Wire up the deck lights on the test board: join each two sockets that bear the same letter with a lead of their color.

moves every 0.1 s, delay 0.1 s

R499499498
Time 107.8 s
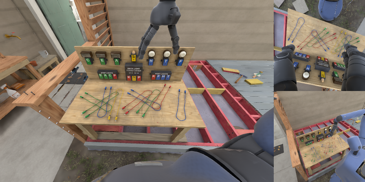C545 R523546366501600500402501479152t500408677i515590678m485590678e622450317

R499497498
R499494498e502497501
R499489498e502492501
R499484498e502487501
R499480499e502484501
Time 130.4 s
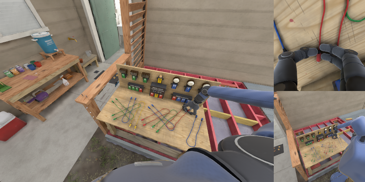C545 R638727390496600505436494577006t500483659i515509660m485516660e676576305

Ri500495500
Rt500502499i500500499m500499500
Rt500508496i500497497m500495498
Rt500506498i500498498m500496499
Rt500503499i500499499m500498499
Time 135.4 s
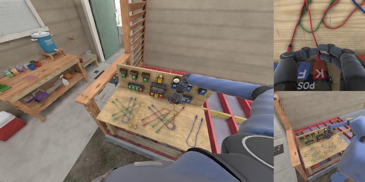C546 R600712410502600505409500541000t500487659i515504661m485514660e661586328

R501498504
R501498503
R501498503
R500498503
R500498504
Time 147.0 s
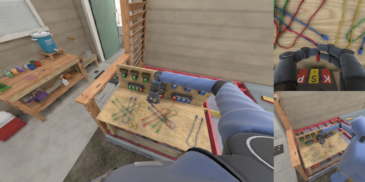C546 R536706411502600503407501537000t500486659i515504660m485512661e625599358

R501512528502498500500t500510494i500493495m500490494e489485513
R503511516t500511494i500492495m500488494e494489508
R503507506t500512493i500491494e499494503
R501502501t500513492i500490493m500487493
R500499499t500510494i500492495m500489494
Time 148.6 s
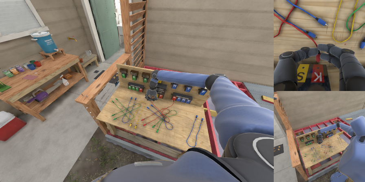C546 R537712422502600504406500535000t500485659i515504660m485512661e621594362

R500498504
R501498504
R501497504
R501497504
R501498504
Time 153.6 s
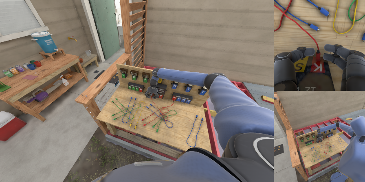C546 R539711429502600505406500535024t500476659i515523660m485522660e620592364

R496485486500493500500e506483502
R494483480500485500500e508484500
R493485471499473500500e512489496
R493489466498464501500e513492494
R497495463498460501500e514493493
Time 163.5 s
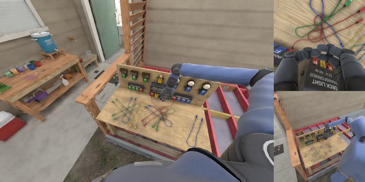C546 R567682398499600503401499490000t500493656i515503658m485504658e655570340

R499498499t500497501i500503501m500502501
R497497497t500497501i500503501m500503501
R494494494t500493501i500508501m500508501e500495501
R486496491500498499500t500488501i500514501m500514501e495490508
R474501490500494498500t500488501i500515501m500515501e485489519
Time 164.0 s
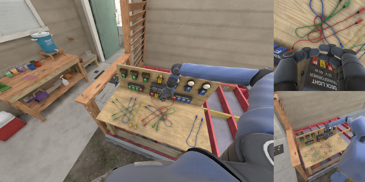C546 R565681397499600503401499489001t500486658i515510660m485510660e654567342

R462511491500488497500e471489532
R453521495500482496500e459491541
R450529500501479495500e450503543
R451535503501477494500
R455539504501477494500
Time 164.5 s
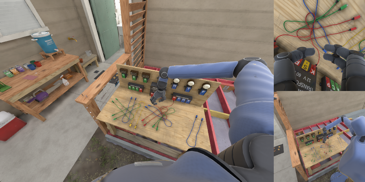C546 R541694395506600504410507457024t500476659i515523660m485523661e631567363

R460541507502477495500
R469540510503480496500e459522520
R479535512503485497500
R490527510502490499500
R497518508502495500500
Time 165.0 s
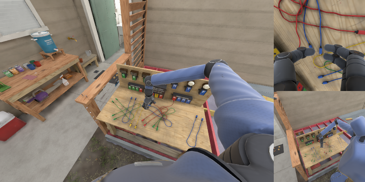C546 R527713400511599509428514432024t500476659i515523660m485523661e611578373

R501509504
R501503501
hold
hold
hold
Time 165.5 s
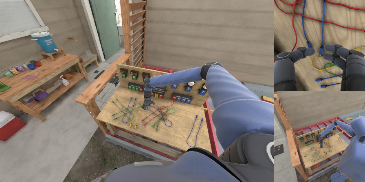C546 R527717403510599511430515431024t500476659i515523660m485523661e611579373

R498501499t500502499i500498499m500498499
R498504498500501500500t500505498i500497498m500496498
R498508498500502500500t500502499i500498499m500498499
R498511498500502500500t500504499i500497499m500497499
R498514499500502500500t500505498i500495499m500496499
R499514499t500506498
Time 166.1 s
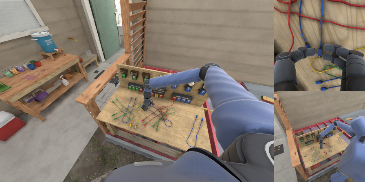C546 R527722402511599510428515432018t500480657i515520659m485520659e609583373

R499510499t500497502i500501501m500501501
R499505499
hold
R500500498i500502501
hold
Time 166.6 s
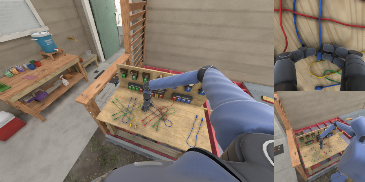C546 R527726402511599510428515433019t500478659i515520660m485520660e608585372

Rm500501500
hold
R499500499
R499503499
R499504499e497502501
R500498499e499501500
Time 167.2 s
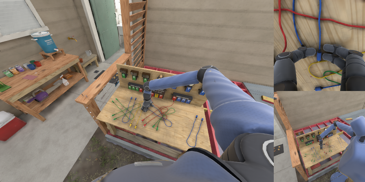C546 R527727402511599510428515433019t500478659i515519659m485520659e608585373

hold
Ri500501501
hold
hold
hold
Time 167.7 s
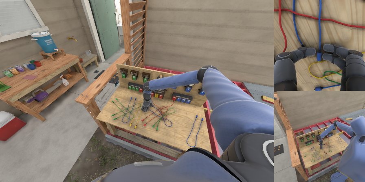C546 R527727402511599510428515433020t500478659i515520660m485520660e608585372

Rt500506500i500496501m500496501
Ri500495500
R499499499m500495500
Rt500504500i500495500m500495500
Rt500503500i500495500m500495500
Rt500503500i500495500m500495500
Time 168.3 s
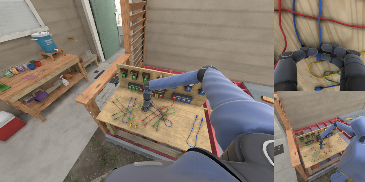C546 R527727402511599510428515433006t500485659i515513660m485514661e608585372

Rt500498500i500495500m500501500
Rt500498499i500495500m500501499
Ri500495500
Ri500494500
Ri500494500
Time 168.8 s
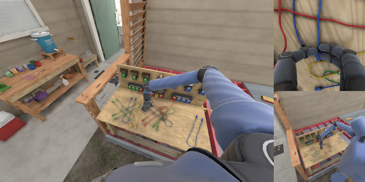C546 R527727402511599510428515433006t500482659i515506661m485515660e608585372

Rt500504498i500498498m500498499
Rt500505498i500499498m500497499
hold
Rt500504499i500499499m500497499
Ri500498499m500496499
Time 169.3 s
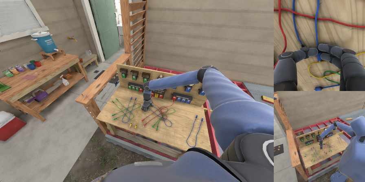C546 R527727402511599510428515433003t500485658i515506660m485515660e608585372

Rt500504498i500497498
R499497498t500505498m500495498
R498493496500501500500i500496498
R497487492500502500500t500506497m500495498
R496477486500505500500t500506497i500496498m500494498
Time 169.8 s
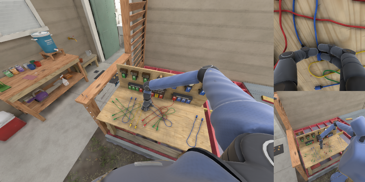C546 R526724401511599510426515434002t500485658i515505660m485514660e609584372

R498467480500508500500
R505457475499513501500t500507496i500496497m500493497
R514452471499517502500t500508496i500495497m500492497e529478490
R527452470499519502500i500494497m500492496e539477483
R536454471499520502500t500509495e547477476
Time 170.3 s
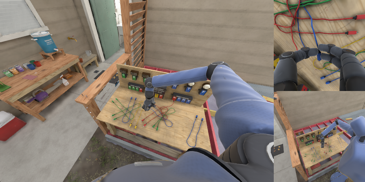C546 R534700387509599507410512457001t500486659i515504659m485514660e621575368

R542458471498520503500i500494497m500491496e552477469
R545460474498520503500t500510494i500493496
R548461479499520502500m500490495
R550462487499521502500t500511494
R552465500500521502500i500493496m500489495
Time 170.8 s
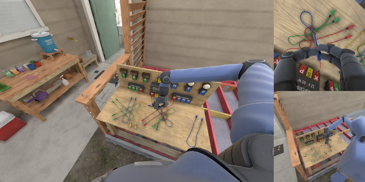C546 R559680377506600504400506493001t500486659i515504659m485514660e649563348

R552468515500520502500t500512493i500492495e543480455
R548475529500520502500
R543481542500520502500t500513492i500491494m500488494
R537488549501520502500
R530492550502518501500
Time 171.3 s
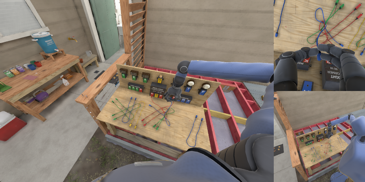C545 R580671394503600503404502526000t500486659i515504659m485514660e663557332

R522495544502514501500
R516497536502510500500e495498507
R510498524501506500500
R505498514
Rt500512493i500492495
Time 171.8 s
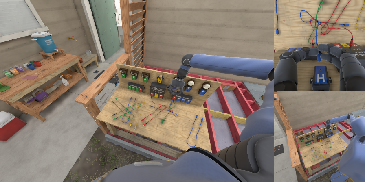C546 R589670411502600504409500542000t500486659i515504659m485514660e661556334

R499498501502500499500t500508495i500495497m500491496
R499498499t500507496i500496498m500493497
hold
Rt500507496
hold
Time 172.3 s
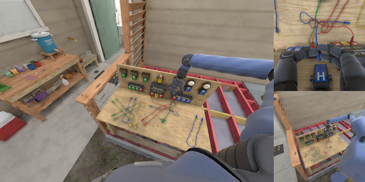C546 R589670412503600505409500542001t500486659i515504660m485514661e661556334

R498499499
hold
R498498498
hold
hold
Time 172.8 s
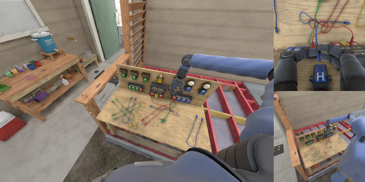C546 R589670412503600505409500542001t500486659i515504660m485514661e661556335

hold
hold
R499498499499500500500
hold
R499498501
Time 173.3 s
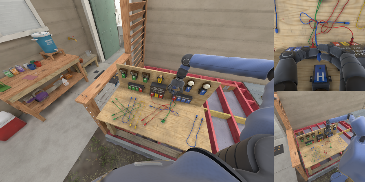C546 R589670412502600504409500542001t500486659i515504660m485514661e661556335

R500498502
R501498503
R501498503
R500498503
R500498503
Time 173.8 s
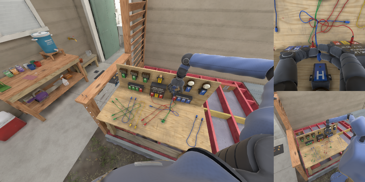C546 R589670414502600504409500542001t500486659i515504660m485514661e660556336

R500498504501500500500
R501498504
R501498503
R501498503
R500498503
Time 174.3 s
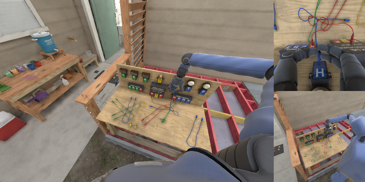C546 R590670417502600505409500542001t500486659i515504660m485514661e659556336

R501498503
R501498503
R501498503
R501498503
R501498503
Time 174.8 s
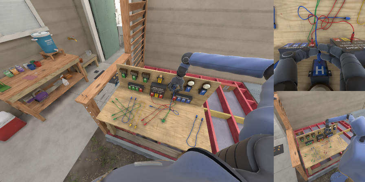C546 R591670419502600505409500542001t500486659i515504660m485514661e659556337

R500498504
R500498504
R501498504t500508495i500495497m500492497
R501498505t500510494i500493496m500491496
R502498506t500511493i500492495m500490495
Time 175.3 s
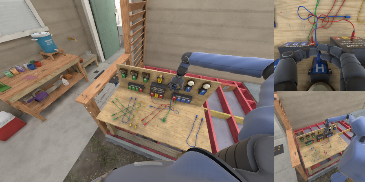C545 R592669421502600505409500542001t500486659i515504660m485514661e658556339

R502498506t500512492m500489494
R501498506t500514491i500491494m500487494
R502498507i500490494
hold
R500498499
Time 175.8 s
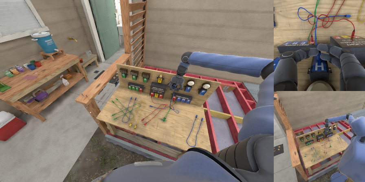C545 R593669423503600505409500542000t500486659i515503660m485514661e658556340

hold
R500499499
hold
hold
hold
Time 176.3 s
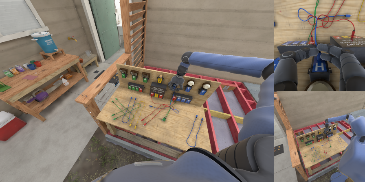C546 R592669422502600505409500542000t500486659i515503660m485514661e658556338

R499498498
hold
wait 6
Ri500491494m500487493
R500498499t500508494i500498497m500493496
Rt500497497i500511499m500502498
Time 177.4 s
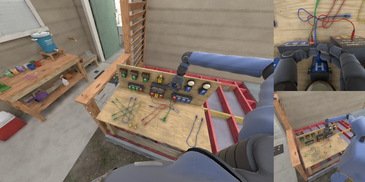C546 R592669421502600505409500542001t500486659i515504660m485514661e658556338

Rt500490500i500518500m500508499
Rt500489501i500519501m500509500
Rt500491501i500513501m500508500
R499498498t500497500i500505500m500504500
Ri500501500m500501500
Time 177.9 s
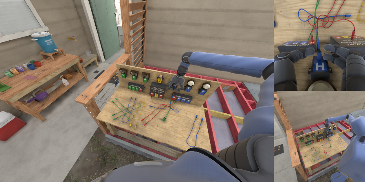C546 R592669421502600505409500542025t500475659i515523660m485523660e658556338

hold
hold
R497494495500499500500
R494490490500498500500
R489488481500494500500e504489496
R483489471499488500500e504487496
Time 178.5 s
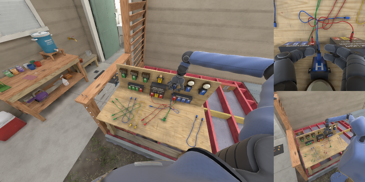C546 R590666417502600505408500538025t500476659i515523660m485523660e659554336

R473492463499480500500e504493496
R464497460499473500500
R456505465499470500500
R451511473498469501500
R449519485498468500500e475507529
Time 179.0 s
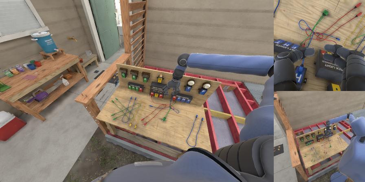C545 R570667400500600504400500491025t500476659i515523660m485523660e657552340

R449525495499468500500e468508534
R452532502499469500500
R458538506499469500500
R466545509499469500500
R474548511500469501500e470523522
